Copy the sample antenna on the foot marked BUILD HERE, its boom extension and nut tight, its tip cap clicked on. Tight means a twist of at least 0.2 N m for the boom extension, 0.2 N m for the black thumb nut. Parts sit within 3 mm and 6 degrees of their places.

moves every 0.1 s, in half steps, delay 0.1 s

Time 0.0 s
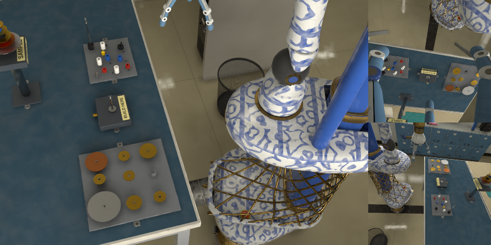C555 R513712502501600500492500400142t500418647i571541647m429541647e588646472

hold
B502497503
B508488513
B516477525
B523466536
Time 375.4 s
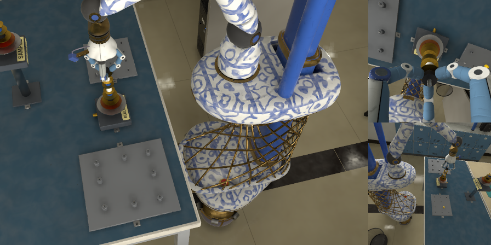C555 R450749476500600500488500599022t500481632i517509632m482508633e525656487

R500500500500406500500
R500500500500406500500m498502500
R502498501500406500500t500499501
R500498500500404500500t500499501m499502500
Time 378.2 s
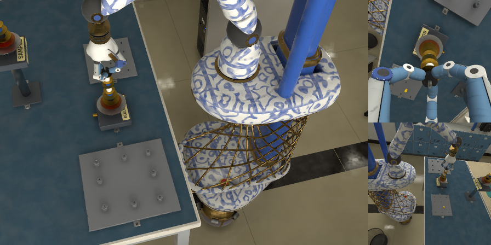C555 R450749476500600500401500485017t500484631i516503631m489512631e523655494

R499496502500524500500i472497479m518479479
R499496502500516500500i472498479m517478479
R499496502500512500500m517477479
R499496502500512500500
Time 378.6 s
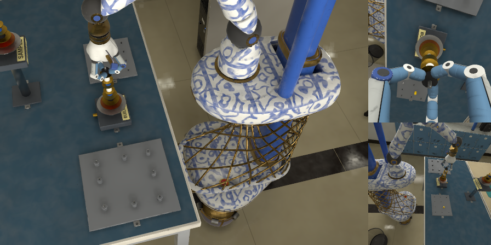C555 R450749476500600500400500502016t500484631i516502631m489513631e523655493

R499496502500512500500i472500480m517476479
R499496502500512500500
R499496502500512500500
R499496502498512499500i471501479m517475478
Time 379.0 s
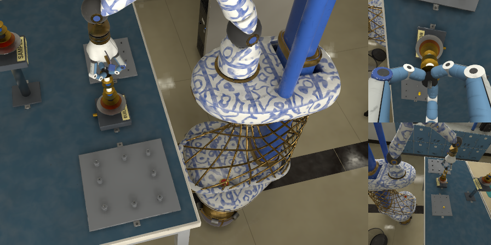C555 R450749476500600501401500510016t500484631i516502631m489513631e523655493

R501496503497512501500
R500496504499512502500i471501479m516475479
R501496503500512500500
R500500500500500500500i471502479
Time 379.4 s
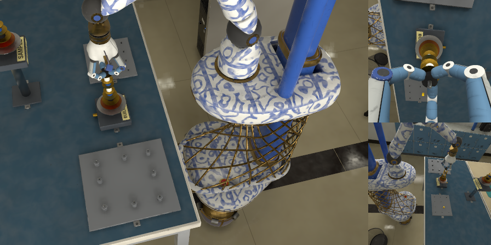C555 R450749476500600500402500518016t500484631i515503631m488512631e524655493

Ri471503479m515474478
hold
R501498503
hold
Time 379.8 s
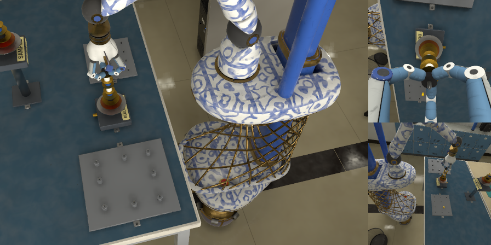C555 R450750476500600500401499517016t500484630i514505631m486511632e524655493

Rt501514490i475498481m520479479
R501498507t500507496i488498493m510491493
R501496509498502499500t500499500i499500500m501499500
Ri500501500m499500500
Rt500499499i499502499m498499500
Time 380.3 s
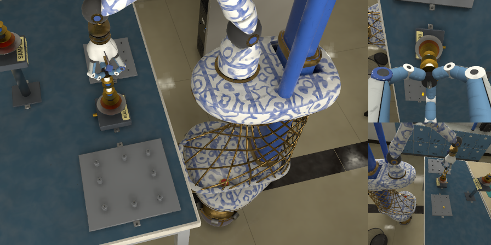C555 R450749476500600500401500517018t500483631i515505632m486511632e524655493

R500484504t500499499i499502499m497500500
R500468504t500500499i497502498m499499499
R499458513
R496458524i499501499m500499500
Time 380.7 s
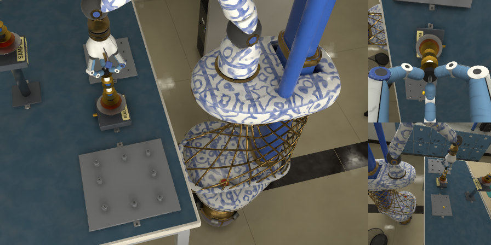C555 R450747477500600500402500518022t500482631i518507633m483511632e525654494

R490478548500492500500t500499501
R483504575501484498500t500499502i502502501
R479522589501476498500t500498502
R480532592500468500500t500499501
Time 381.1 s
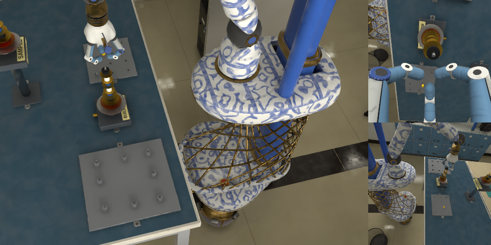C555 R448741487500600500401500512022t500481631i516508631m483510632e525654497

R484538584501464503500i501501501
R484538578502462501500
R485540572502462501500
R484540567502464501500
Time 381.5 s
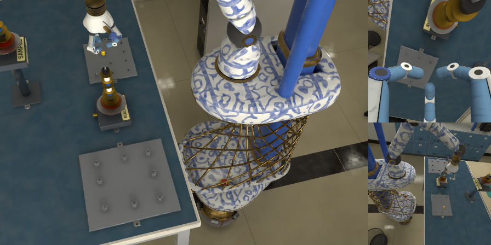C555 R444749505500600499401500486023t500480632i517510632m483510632e519656502

R486540564502464501500
R487542562500462500500
R487544560500462500500
R487546562501464503500
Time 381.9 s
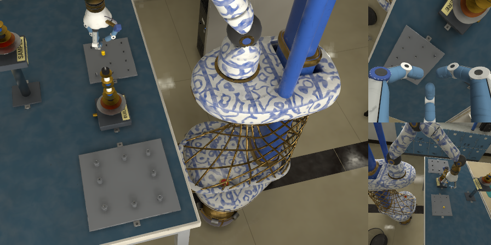C555 R441758520501600499409500459023t500480632i517510632m483510632e513660508

R487550560501464503500
R487552560502464501500
R487560562502464501500
R488570564500464500500
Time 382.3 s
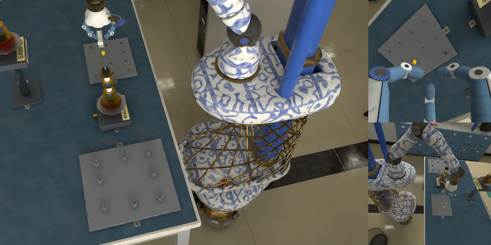C555 R438769533500600499424500436023t500480632i517510632m483510632e506665515

R488576558500468500500
R489580547501478503500
R494568530501488503500
R498550514
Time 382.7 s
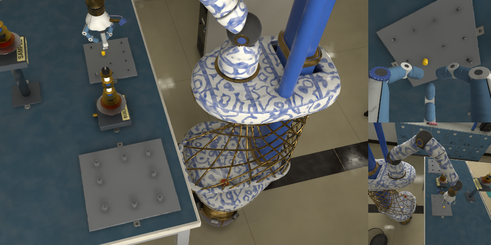C555 R436786545501600499440500420023t500480632i517510632m483510632e497675524

R500526504
hold
hold
hold
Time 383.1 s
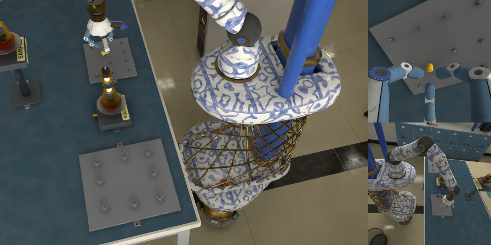C555 R435793547500600499442499419023t500480632i517510632m483510632e495678526

R500500500
R500504500
R497514501
R496526500
R496532498
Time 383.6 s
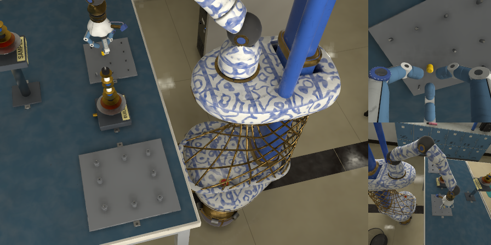C555 R435794547500600499442500419023t500480632i517510632m483510632e494679526

R496530498502500501500
R498524499
R500516500
hold
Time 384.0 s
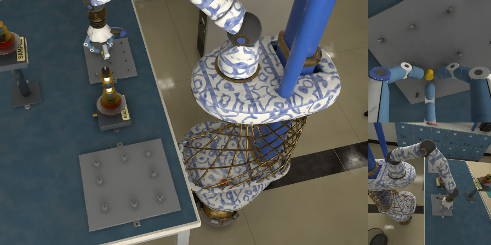C555 R434800547500600500442500419023t500480632i517510632m483510632e491683527

hold
Rt500501500i499499500
Rt500505500i496498500m504498500
hold
Rt500504500i496498500m504497500
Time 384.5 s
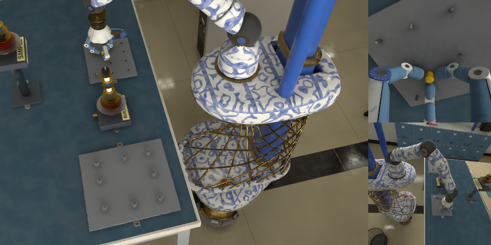C555 R435801547500600500442500419021t500482632i516509633m484510632e491683527

Rt500504500i496497500m504497500
Rt500504500i496497500m504497500
Rt500501500i496497500m502499500
Rt500500499i498499498m502499498
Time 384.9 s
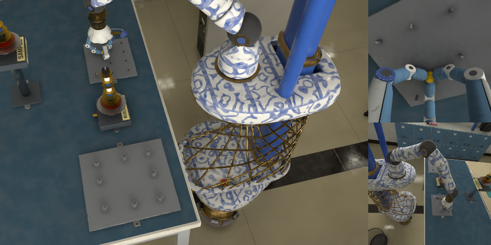C555 R435801547500600500442500419011t500487633i512507633m488507633e491683527

Rt500502497i495498495m505497496
Rt500505496i493497494m507496494
Rm506497495
R500488500t500504498i494497497m506497496
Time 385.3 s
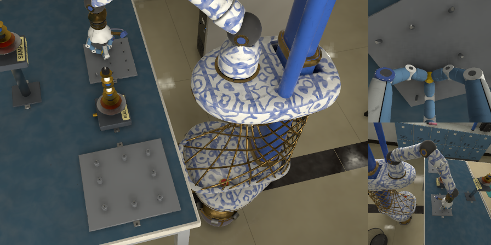C555 R435801547500600500442500419009t500487631i511506632m489506631e491683527

R500472500
R502450496
R501428492500498500500i494497496
R503414482498496499500
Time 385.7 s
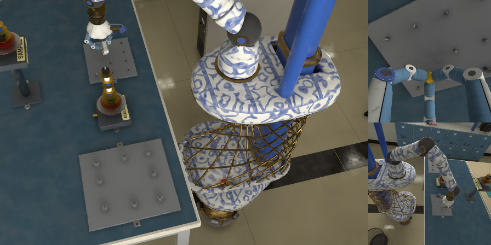C555 R435793546500600500442500419009t500487632i511506632m489506631e493680526

R506408470498492499500
R510406456501490498500
R514410447501488498500
R513418438500486500500
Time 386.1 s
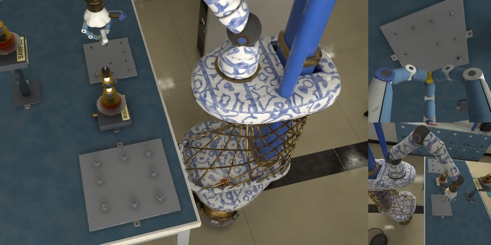C555 R436773539500600500447500415009t500487632i511506632m489506631e502669521

R514424432498486499500
R517428425499486497500
R519434421499486497500
R518438416498486499500
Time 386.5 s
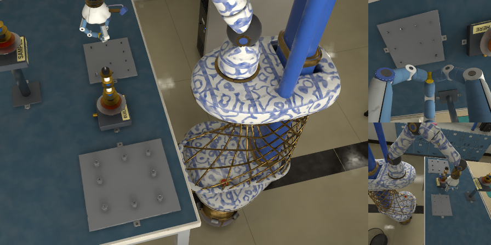C555 R440757524500600500457500410009t500487632i511506632m489506631e512660515

R519442415498486499500
R520446413500486500500
R519452410501486498500
R520458408499488497500
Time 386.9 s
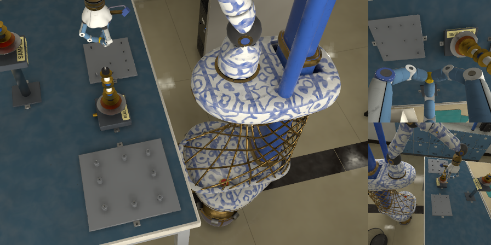C555 R444744505499600500466500406009t500487632i511506632m489506631e520655509

R520462406498488499500
R521468409498490499500
R520478413
R516492433498498499500
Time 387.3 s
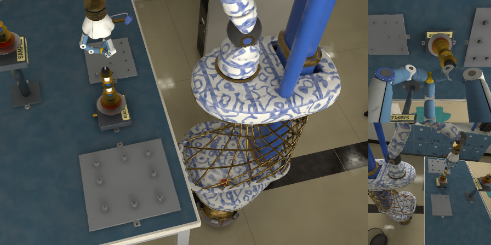C555 R448737485500600500474500404009t500487632i511506632m489506631e525653504

R509504458
R505506478
hold
hold
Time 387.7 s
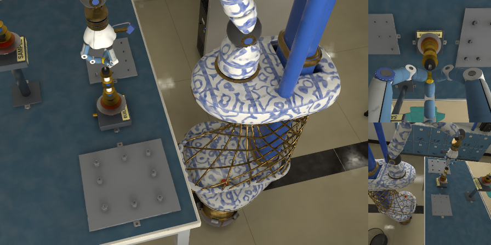C555 R450737477500600500474500403009t500487632i511506632m489506631e525653501

hold
R499514502
R502526501
R502524501
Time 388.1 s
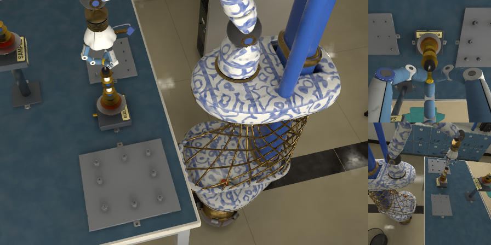C555 R450739476500600500474500403009t500487632i511506632m489506631e525653501

R500516500
R500512500
R500510500
R500506500
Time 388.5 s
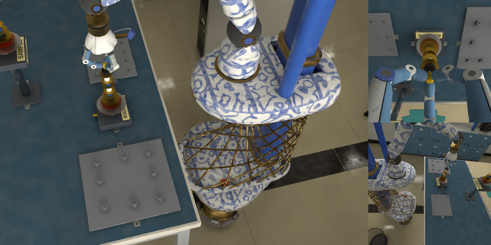C555 R450743476500600500474500403009t500487632i511506632m489506631e524654501

hold
Ri495496496
hold
R500500500t500506496i492495494m508495495
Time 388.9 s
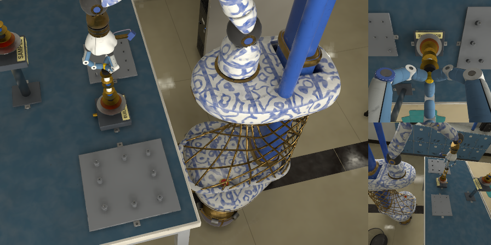C555 R450743476500600500474500403009t500487632i511506632m489506631e523654501

R500506500t500512492i485491487m515491488
R500512500t500518486i478487478m522487479
R500512500
R500514500i478487478
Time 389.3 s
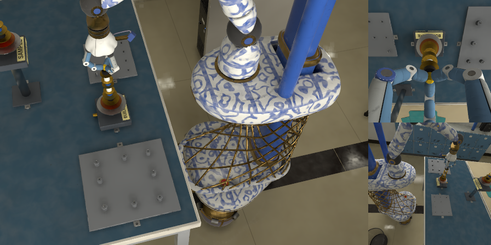C555 R450744476500600500474500403008t500488631i510506631m489506631e523654501

R500520500
R500522500t500516488
hold
R500522500
hold
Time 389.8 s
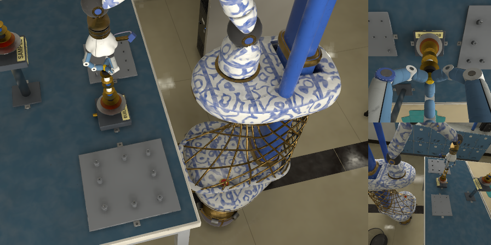C555 R450745476499600499474499403009t500488630i511506631m489506631e523654501

hold
R500514500
R500506500
R500500500
R500494500m523487478
hold
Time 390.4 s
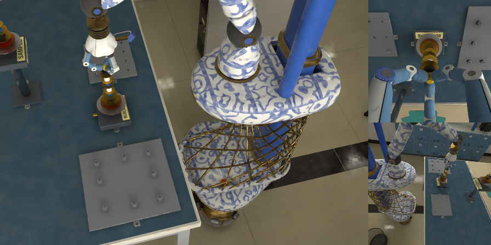C555 R450745476500600500474500403008t500488631i510506631m489506631e523654501

hold
hold
R500500500
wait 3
Rt500511493i485491488m515491488
Rt500502499i497498498m503498498
Rt500499500i501500500m499500500
Rt500498500i501501500m499501500
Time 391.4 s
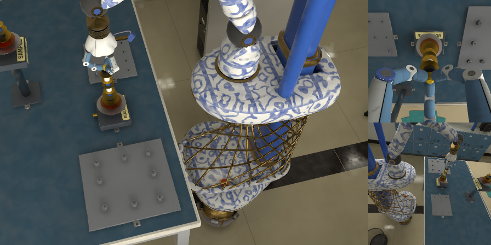C555 R450745476500600500474500403008t500488631i510506632m489506631e523654501

Rt500498500i501501500m498501500
Rt500498500i502501500m498501500
Rt500493500i506503500m495503500
Ri506504500
Rt500496501m497502501
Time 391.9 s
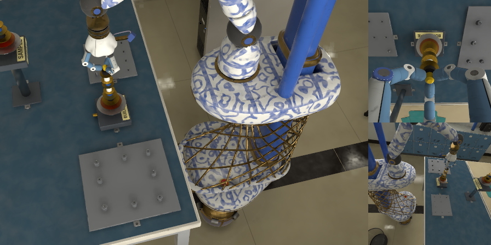C555 R450745476500600500474500403017t500483631i514508632m485508632e523654501

Ri502501501
R500492500
R502476501
R504458502
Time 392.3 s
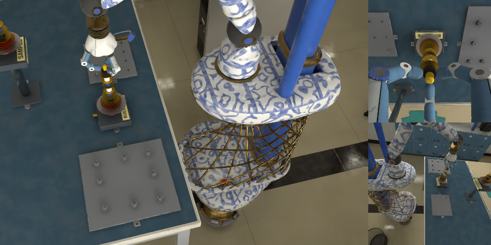C555 R450744476500600500474500403025t500479632i518510633m482510633e523654501

R508440501
R520430504t500496500i503502500m496502500
R545438513t500490501i508505500m491505500
R566446518t500487503i512507504m487508504
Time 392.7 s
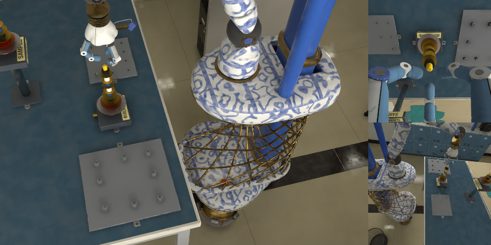C555 R452732477500600500474500403027t500479632i519511633m482510633e528652502

R580452521t500488506i512507507m488507507
R582460522
R578464522
R564470519
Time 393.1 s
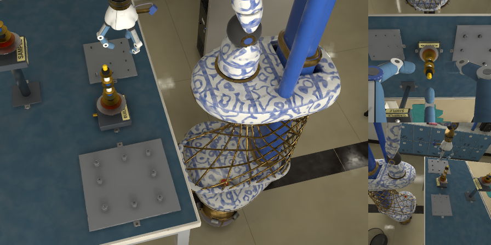C555 R468722481499600499474499403057t500464638i532518639m468518639e546647505

R547478513
R527488507
R512496503
Rt500499501
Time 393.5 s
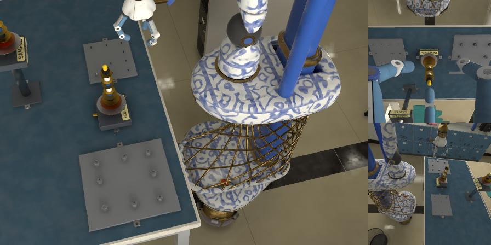C555 R479717484499600499474499403059t500463639i533519640m467519640e557646507

hold
hold
hold
hold
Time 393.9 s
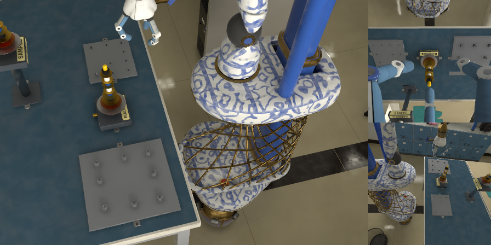C555 R479717484500600500474500403060t500462640i533519640m467519640e557646507

hold
hold
hold
hold
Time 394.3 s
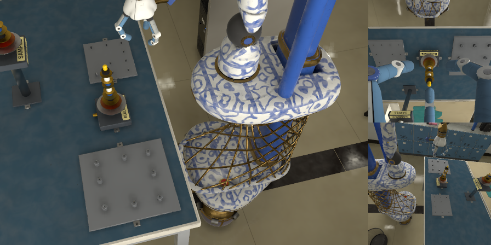C555 R479717484500600500474500403060t500462640i533519640m467519640e557646507

hold
hold
hold
hold
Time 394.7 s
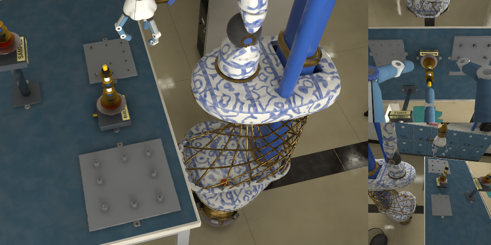C555 R479717484500600500474500403060t500462640i533519640m467519640e557646507

done
